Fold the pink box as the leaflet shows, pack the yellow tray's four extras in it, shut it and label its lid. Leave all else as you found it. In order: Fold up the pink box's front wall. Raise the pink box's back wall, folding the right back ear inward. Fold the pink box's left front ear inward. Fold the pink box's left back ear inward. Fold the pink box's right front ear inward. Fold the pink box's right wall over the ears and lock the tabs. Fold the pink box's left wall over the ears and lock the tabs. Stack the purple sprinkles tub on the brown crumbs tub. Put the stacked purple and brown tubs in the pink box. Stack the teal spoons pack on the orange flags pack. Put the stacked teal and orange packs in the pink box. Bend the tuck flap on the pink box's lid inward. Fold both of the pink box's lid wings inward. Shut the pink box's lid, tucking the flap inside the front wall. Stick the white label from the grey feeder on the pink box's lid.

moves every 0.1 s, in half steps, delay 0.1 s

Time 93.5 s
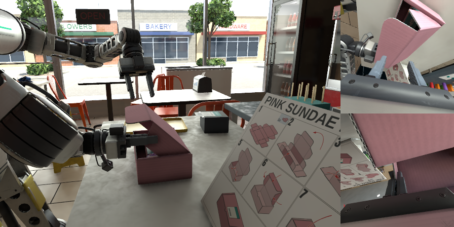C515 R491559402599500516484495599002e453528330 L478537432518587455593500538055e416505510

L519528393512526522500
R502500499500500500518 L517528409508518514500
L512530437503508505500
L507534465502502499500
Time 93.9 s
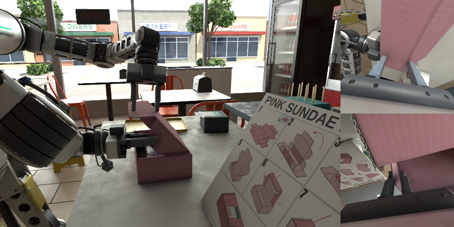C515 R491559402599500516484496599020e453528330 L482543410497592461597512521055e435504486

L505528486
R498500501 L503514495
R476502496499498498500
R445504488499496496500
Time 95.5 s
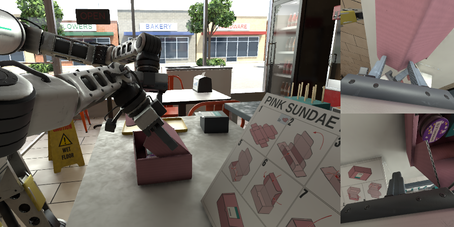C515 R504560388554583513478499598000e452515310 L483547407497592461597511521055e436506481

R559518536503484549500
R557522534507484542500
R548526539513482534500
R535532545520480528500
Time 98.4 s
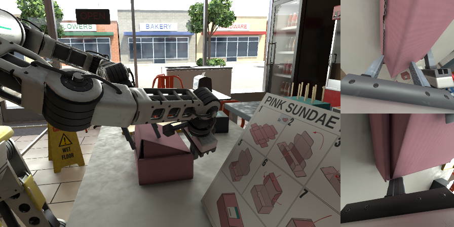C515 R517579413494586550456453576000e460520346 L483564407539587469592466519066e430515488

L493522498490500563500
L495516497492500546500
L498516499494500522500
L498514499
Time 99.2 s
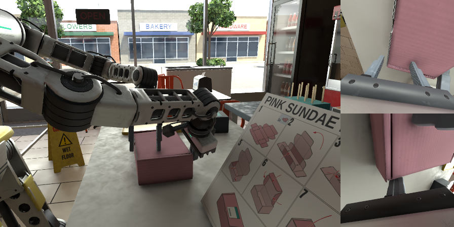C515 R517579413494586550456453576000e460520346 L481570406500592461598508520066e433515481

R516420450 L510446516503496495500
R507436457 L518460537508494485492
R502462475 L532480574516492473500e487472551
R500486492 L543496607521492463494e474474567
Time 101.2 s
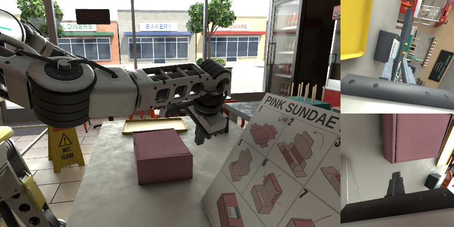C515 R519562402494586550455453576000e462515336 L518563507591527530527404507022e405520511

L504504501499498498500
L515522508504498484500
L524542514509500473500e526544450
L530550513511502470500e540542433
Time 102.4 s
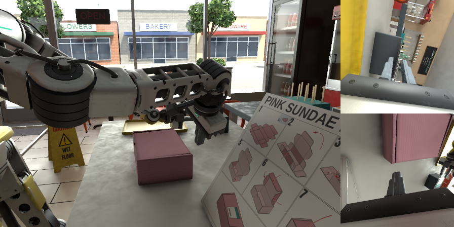C515 R519562402494586550455453576000e462515336 L531572512595507531507400500013e419528491

hold
hold
hold
L488484501500500506500
L475460498500500508500
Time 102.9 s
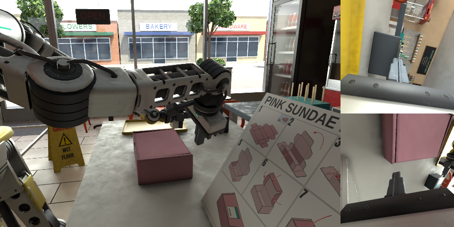C515 R519562402494586550455453576000e462515336 L531571512595506531506400500000e419528491

R497496503498502499500 L463438485500500506500
R494496508495504497510 L465430468
R490496517489506497508e504490499 L461434438500498500500
R486494524484510496508 L453442409500494500500e480488524
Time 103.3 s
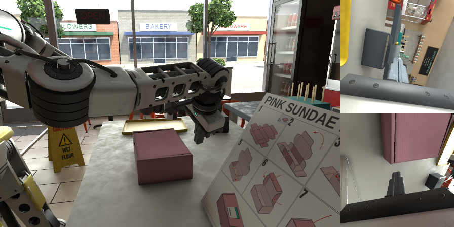C515 R519562403495587548456455578003e462515336 L525560509594510531510401501000e408525505

R483490529481512493500 L447452394500494500500e491498506
R481490530481512493504 L445462388502494499500e500510492
R481490528482512494500 L442476385500494500500
R482492527482512494505 L444486383499494498500
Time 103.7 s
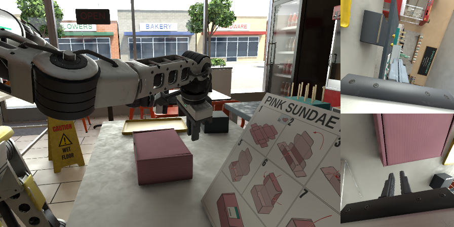C515 R515560409503593536461468586015e463512337 L513549487593510535511401501000e405525507

R483490529482510494500 L444496383499494498500
R481492528482510494504 L444504383499494498500
R481492530484510494500 L444512383502494499500e523542430
R483492529484510494503 L446518382502494499500e522540420
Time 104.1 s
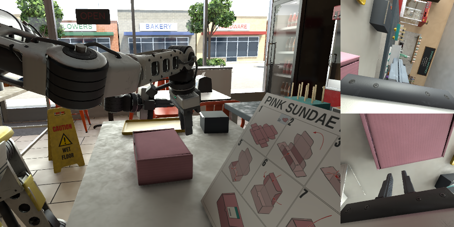C515 R511558416510597522468482593024e465510344 L501547461591510539510401502000e408534497

R483492529484510496500 L448522383500494500500e515542409
R483492529486510495503 L449528385500494500500e509540402
R481492530486508495500 L451528385500494500500e505536395
R483492529488508495500 L455526392500494500500e501528396
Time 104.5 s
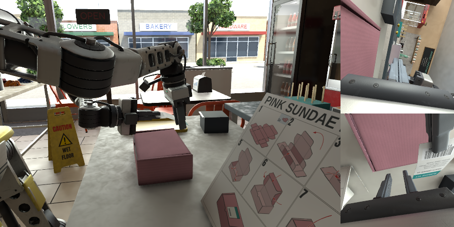C515 R507556422515598510475494597030e465507353 L489552435589510544511401502000e412542477

R491496519493506498500 L472516433
L492506477
hold
hold
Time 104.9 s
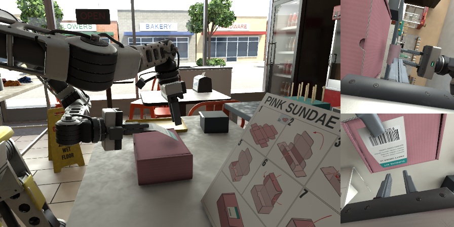C515 R505555426517598504479500598030e465506359 L482556420588510546510401502000e412546463

hold
hold
R500508500 L499522502
R499516498 L497542503
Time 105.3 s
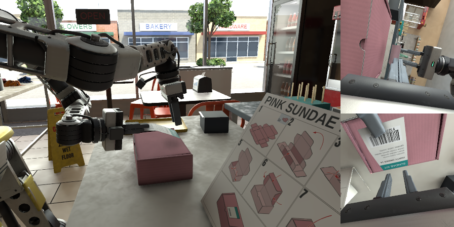C515 R505555426517598504478500598030e465506359 L482556420588510546510401502000e412546463

R498520499 L494544502
R500518500 L494536500
R501520502 L493528498
R500524500 L496522499
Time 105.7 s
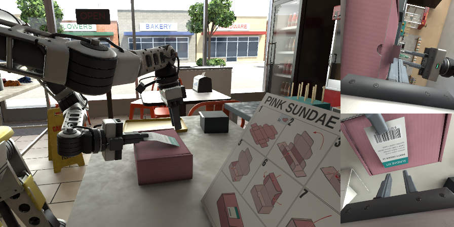C515 R505559426517598504478500598030e465508359 L481565420588510546510401502000e409548462

R500526500 L498516499
R500528500 L498510499500498500500
R500530500
R500530500 L500502500
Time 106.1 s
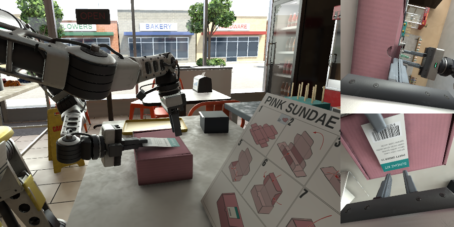C515 R505565426517598504478500598030e464510359 L481568420588510546510401502000e408549461

R500528500
R500522500
R500512500
hold
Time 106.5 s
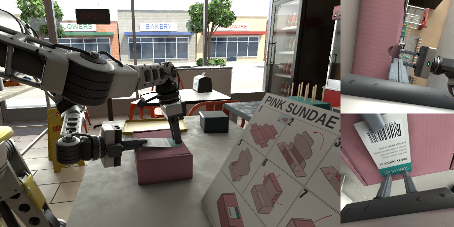C515 R505571426517598504478500598030e462513360 L481568420588510547510401502000e408549461

hold
L500500500500500500510
hold
hold
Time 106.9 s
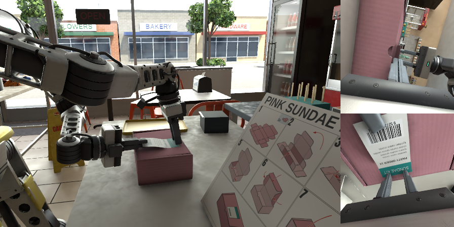C515 R505571426517598504478500598030e462513360 L481568420588509547509400502009e408549461

hold
L494506500
L482502496
L467502492
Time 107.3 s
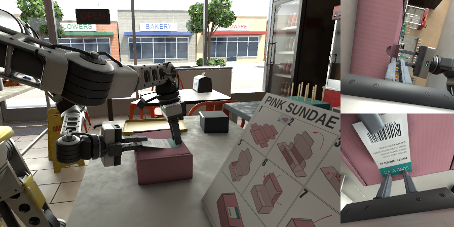C515 R505571426517598504478500598030e462513360 L481568420588510547510400502009e408549461

L454504490e471516500
L447514487498502509491e451524496
L449522487494502522500e445526494
L462532489494500524500e459518492
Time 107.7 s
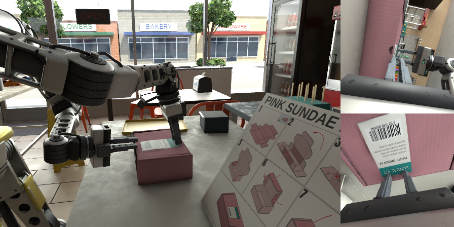C515 R505571426517598504478500598030e462513360 L472568418588512546512401503000e402552461

L493538498497500513500
L513532503
L518518506
R496504499 L516506504
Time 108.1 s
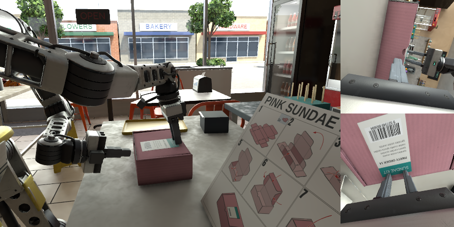C515 R505571426517598504478500598030e462513360 L468576417586523545524403505000e397555459

R489504499
R476506496
R463506491
R454506490
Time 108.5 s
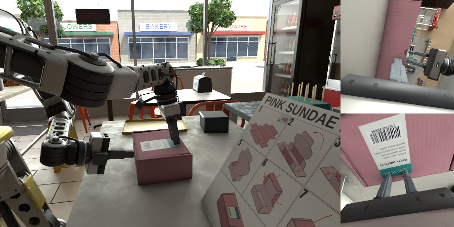C515 R503571426518598504478500598030e462514358 L470577417586524545524403506000e397554459

R451506488e499510473
R451506488e500506475
R451506488
R452506490
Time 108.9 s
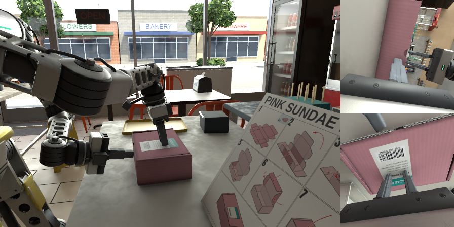C515 R493571423518598504478500598030e462516352 L470577417586524545524403506000e397554459

R454506490
R456506491
R467506492
R478504496
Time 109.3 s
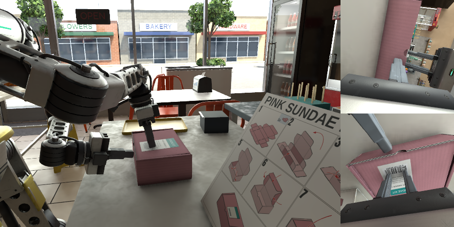C515 R484571421518598504478500598030e461518348 L470577417586524545524403506000e397554459

hold
R496504499
hold
hold
R498468499 L482476494501500502500
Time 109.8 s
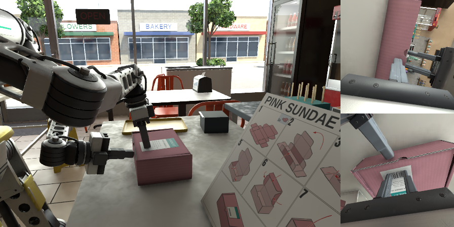C515 R481571421518598504478500598030e461519347 L470577417586523545524403506000e397554459

R493430498500500500524 L463450487500500506539e481508497
R491410498 L462438481497500511500e467514484
R485414498500500500540 L474434480496500516540e479510475
R482416496500500500526 L484432479497500519540e511496470
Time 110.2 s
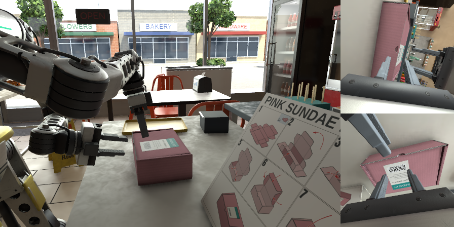C515 R479559420518598504478500598054e463514347 L464568415585528545528404506039e393556458

R482422496e515454502 L490436480497500521522e524490467
R489454497e513462501 L496460486497500513500e516494475
R498486499 L499488496e506498490
hold
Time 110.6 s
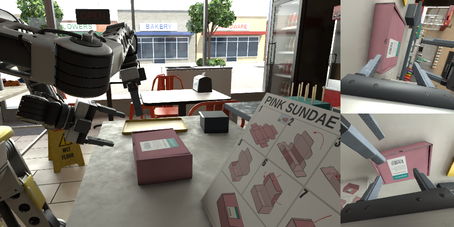C515 R476544420518598504478500598080e466506347 L462555411580541544541409509080e396555452

L500500500500500500500
hold
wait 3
R500502500
hold
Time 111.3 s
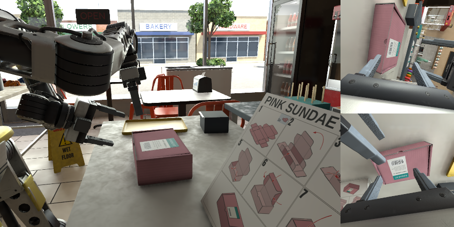C515 R476544420518598504478500598080e466506347 L462555411580541544541409509080e396555452

hold
hold
hold
hold
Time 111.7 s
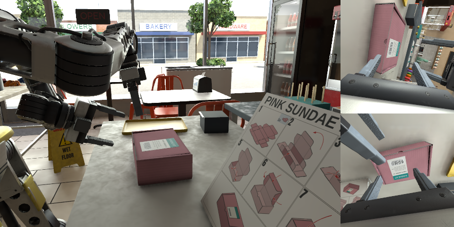C515 R476544420518598504478500598080e466506347 L462555411580541544541409509080e396555452

hold
hold
hold
hold
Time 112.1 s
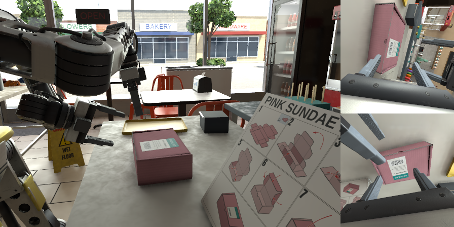C515 R476544420518598504478500598080e466506347 L462555411580541544541409509080e396555452

done
